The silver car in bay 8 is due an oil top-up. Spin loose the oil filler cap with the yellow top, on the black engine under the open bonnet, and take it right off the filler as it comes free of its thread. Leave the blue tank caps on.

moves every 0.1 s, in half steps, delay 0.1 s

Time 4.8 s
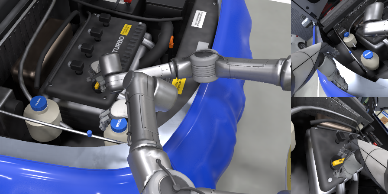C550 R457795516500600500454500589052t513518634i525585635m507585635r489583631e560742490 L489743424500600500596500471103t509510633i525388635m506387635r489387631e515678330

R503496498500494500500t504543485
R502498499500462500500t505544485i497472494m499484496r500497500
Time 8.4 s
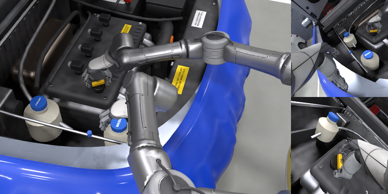C550 R458795516500600500401500510055t513517634i525588635m506588635r489582631e571737509 L489743424500600500596500471103t509510633i525388635m506387635r489387631e515678330

R502498495500608500500t498490500i500508500m500509500r500510500
R500498496503608501500t499492500m500506500
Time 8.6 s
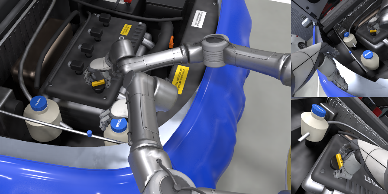C550 R458795516500600499415501553065t512512634i525594635m506593635r489590631e569741505 L489743424500600500596500471103t509510633i525388635m506387635r489387631e515678330

R501498497503600501500t501503500i500498500m500498500r500497500
R502498496503570501500t502510500i500492500m500492500r500492500
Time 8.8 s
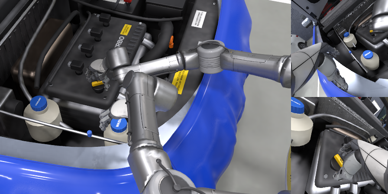C550 R457795516500600499433500574071t512508634i525596635m506596635r489592631e567741501 L489743424500600500596500471103t509510633i525388635m506387635r489387631e515678330

R505496497503538498500t502513500i500489500m500489500r500488500
R506498499503516498500t501505500i500488500m500488500r500495500
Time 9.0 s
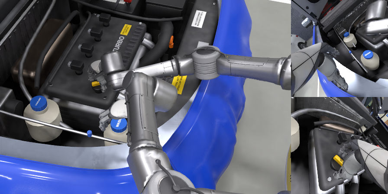C550 R457795516499600499450500587059t513515634i525590635m506590635r489586631e562741494 L489743424500600500596500471103t509510633i525388635m506387635r489387631e515678330

R504496500502506499500t500498500i500495500m500495500r500496500
Rt500505500m500499500r500501500
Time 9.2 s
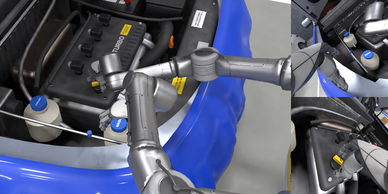C550 R457795516500600500454500589053t513517634i525586636m507586636r489582631e560741492 L489743424500600500596500471103t509510633i525388635m506387635r489387631e515678330

R505498497500496500500t502525495i498489498m500496498
R505498497500466500500t504541488i498480496m500491497r500501500e519500530
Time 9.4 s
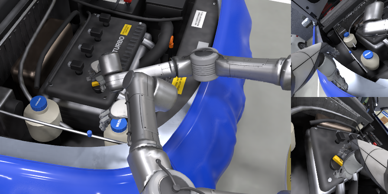C550 R457795516500600500454500589053t513517634i525586636m507586636r489582631e560741491 L489743424500600500596500471103t509510633i525388635m506387635r489387631e515678330

R503498498500430500500t505544485i498475495m500488497
R503498501500402500500t505543485i498472494m500485497
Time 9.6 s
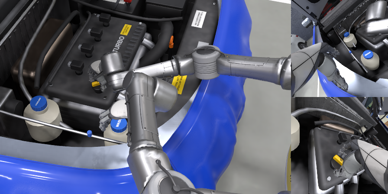C550 R458795515500600500441500581050t514520634i525587635m506586635r489583631e562741494 L489743424500600500596500471103t509510633i525388635m506387635r489387631e515678330

R503498501498390501500t504543485m500484497r500497500
R502498499498392501500t504542485
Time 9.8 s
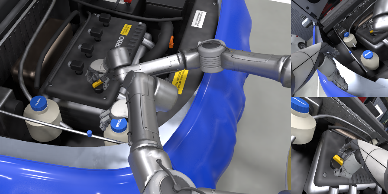C550 R458795516501600501411500546049t514521634i526586635m506586635r489582631e570741505 L489743424500600500596500471103t509510633i525388635m506387635r489387631e515678330

R502498499498402501500t504540486i497473494m500485496
R501492497498430501500t503538488i498475495m500486497
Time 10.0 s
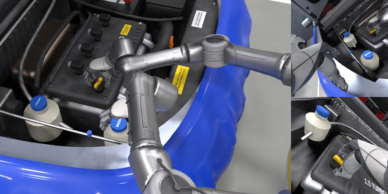C550 R458794516501600501401500512049t514521634i525586635m506586635r489580631e571738508 L489743424500600500596500471103t509510633i525388635m506387635r489387631e515678330

R501486497498462501500t503535489i498477496m500487497
R502484496498484501500t503533490i498479496m500488497
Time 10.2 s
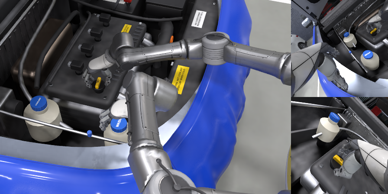C550 R458794516500600501400500496049t514520634i526586635m506586635r489580631e570736508 L489743424500600500596500471103t509510633i525388635m506387635r489387631e515678330

Rt502531492i498481497m500489498
Rt502529493m500490498
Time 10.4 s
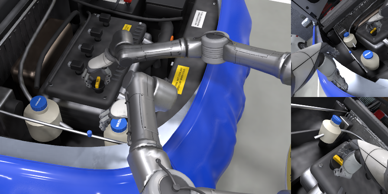C550 R457793516500600500400500494050t514520634i526586635m506586635r489580631e570736508 L489743424500600500596500471103t509510633i525388635m506387635r489387631e515678330

Rt502528493i498482497
Rt502527493
R501498497t502528493
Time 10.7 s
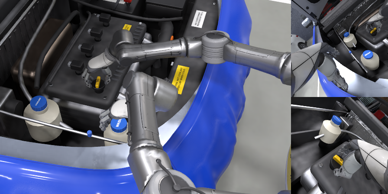C550 R458793516500600500400500494050t514520634i526586635m506586635r489580631e570736508 L489743424500600500596500471103t509510633i525388635m506387635r489387631e515678330

R502490499500504500500t503533490i498479496m500488497e492492493
R503474501500514500500t503536489i497477496m500487497e499484503
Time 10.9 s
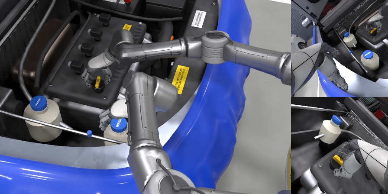C550 R457793516500600500400500494050t514520634i526586635m506586635r489580631e570736508 L489743424500600500596500471103t509510633i525388635m506387635r489387631e515678330

R506464510500524500500t503537489e504486507
R509464525500530500500t503537489
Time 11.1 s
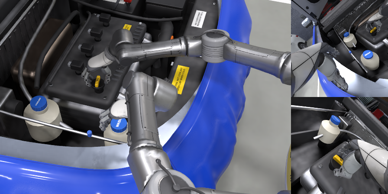C550 R457791516500600500400500498050t514520634i526586635m506586635r489580631e571734509 L489743424500600500596500471103t509510633i525388635m506387635r489387631e515678330

R512472541500532500500t503536489i498476495
R514484557500534500500t503536489
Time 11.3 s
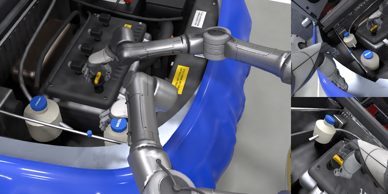C550 R458788519500600500400500509050t514520634i525586636m506586635r489580631e572733511 L489743424500600500596500471103t509510633i525388635m506387635r489387631e515678330

R516500569500534500500t503535489i498477495
R517514571502534499500t503534490
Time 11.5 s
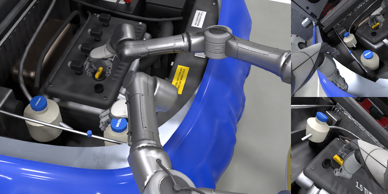C550 R459786524500600499402500520050t514520634i526586635m506586635r489580631e573733512 L489743424500600500596500471103t509510633i525388635m506387635r489387631e515678330

R515528563503534501500t502534490i498478496m500488497
R512542550503534501500t502534490
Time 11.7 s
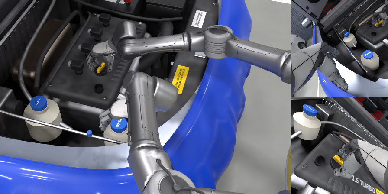C550 R460787532500600499405500532050t514520634i526586635m506586635r489580631e573733512 L489743424500600500596500471103t509510633i525388635m506387635r489387631e515678330

R510548538503534501500t502533490
R506542522502534499500t502533490i497479496
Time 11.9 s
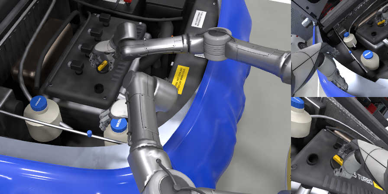C550 R461791538500600500410500543050t514520634i526586635m506586635r489580631e572735511 L489743424500600500596500471103t509510633i525388635m506387635r489387631e515678330

R506532510501528502500t502533490
R504520500501516502500t502533490
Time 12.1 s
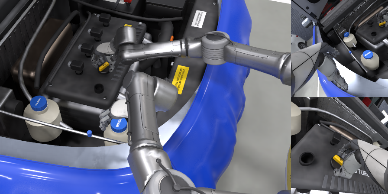C550 R462796541500600500416501554050t514520634i526586635m506586635r489580631e571738508 L489743424500600500596500471103t509510633i525388635m506387635r489387631e515678330

R502512496t502533490m501488497
R502504495t502534490i498478496
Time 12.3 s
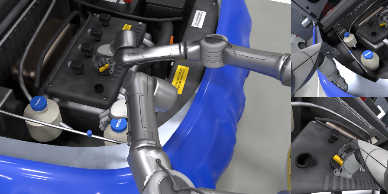C550 R462799542500600500420500560050t514520634i525586635m506586635r489580631e570739506 L489743424500600500596500471103t509510633i525388635m506387635r489387631e515678330

Rt502534490
R505498497t502534490
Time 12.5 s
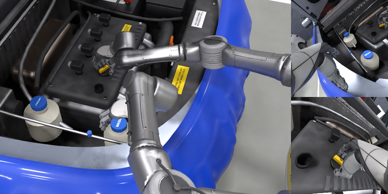C550 R462800542500600500420500560050t514520634i525586635m507586635r489580631e569740505 L489743424500600500596500471103t509510633i525388635m506387635r489387631e515678330

Rt502534490
Rt502533490
Rt502533490
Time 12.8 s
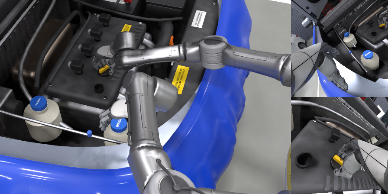C550 R462800542500600500420500560050t514520634i526587635m507586635r489580631e570740506 L489743424500600500596500471103t509510633i525388635m506387635r489387631e515678330

Rt502533490
Rt501527493i498483497m500491498
Rt500511498i499493499m500496499
R502496496t500499500i500501500m500501500
Rr500501500
hold
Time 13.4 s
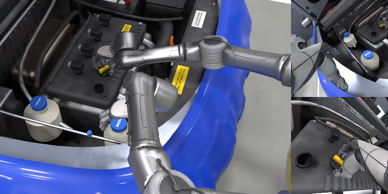C550 R462800542500600500420500560053t513518634i526588635m507587635r489580631e569740505 L489743424500600500596500471103t509510633i525388635m506387635r489387631e515678330

R505490497t500501500i500501500m500501500r500502500
R505480497t500499500i500502500m500502500r500503500
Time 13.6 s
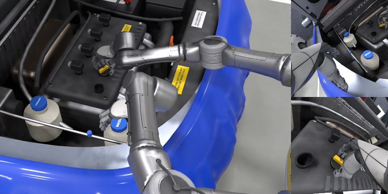C550 R462800542500600500420500560054t513518634i526588635m507587635r489580631e569740505 L489743424500600500596500471103t509510633i525388635m506387635r489387631e515678330

R505456497t499494500i500506500m500507500r500508500
R504434495t498488500i499509500m500509500r500512500e498466513
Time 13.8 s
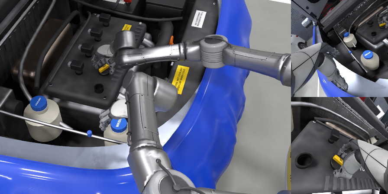C550 R462798542500600500420500560056t513517634i526589635m507589635r489582631e570739506 L489743424500600500596500471103t509510633i525388635m506387635r489387631e515678330

R509416492t498488500i499510500m500511500r500514500
R517408490t498490500i499508500m500508500r500511500
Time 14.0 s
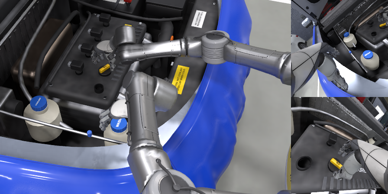C550 R462788541499600500420499560073t512508634i525597635m507597635r489593632e572734511 L489743424500600500596500471103t509510633i525388635m506387635r489387631e515678330

R529414486t499495500i500504500m500504500
R535424480t500498500i500501500m499500500
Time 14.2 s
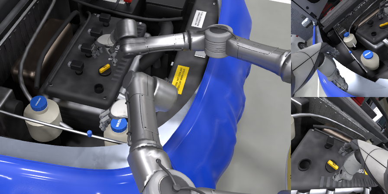C550 R464781541499600500420499560080t511504634i525601636m507600635r489597632e573732513 L489743424500600500596500471103t509510633i525388635m506387635r489387631e515678330

R538446478i500498500m500498500
R535464480m500498500
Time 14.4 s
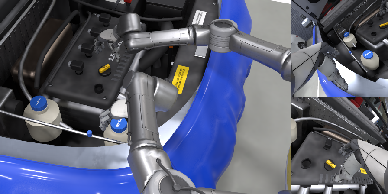C550 R467774539499600501420499560082t511503634i525601636m506600635r489599632e577730517 L489743424500600500596500471103t509510633i525388635m506387635r489387631e515678330

R523482487i500498500
hold
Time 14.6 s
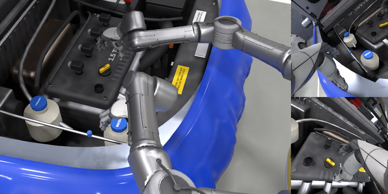C550 R471771537499600501420499560080t511503634i525599635m507599635r489599632e581729520 L489743424500600500596500471103t509510633i525388635m506387635r489387631e515678330

hold
hold
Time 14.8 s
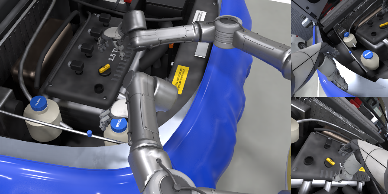C550 R471771537500600500420500560080t511503634i525599635m507599635r489599632e582729521 L489743424500600500596500471103t509510633i525388635m506387635r489387631e515678330

hold
hold
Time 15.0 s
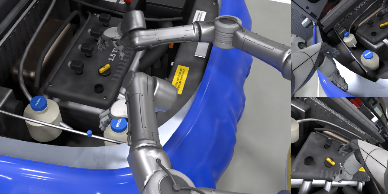C550 R471771537500600500420500560080t511503634i525599635m507599635r489599632e582729521 L489743424500600500596500471103t509510633i525388635m506387635r489387631e515678330

hold
hold
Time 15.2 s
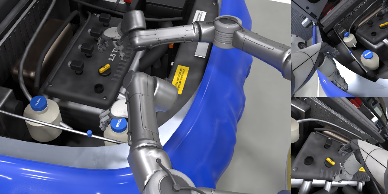C550 R471771537500600500420500560080t511503634i525599635m507599635r489599632e582729521 L489743424500600500596500471103t509510633i525388635m506387635r489387631e515678330

hold
hold
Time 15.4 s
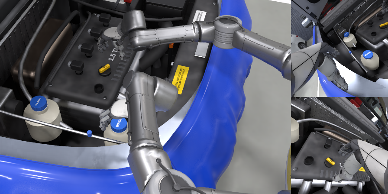C550 R471771537500600500420500560080t511503634i525599635m507599635r489599632e582729521 L489743424500600500596500471103t509510633i525388635m506387635r489387631e515678330

hold
hold
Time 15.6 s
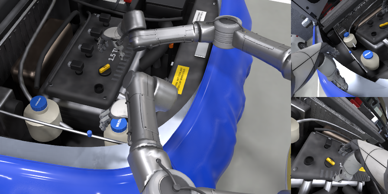C550 R471771537500600500420500560080t511503634i525599635m507599635r489599632e582729521 L489743424500600500596500471103t509510633i525388635m506387635r489387631e515678330

done
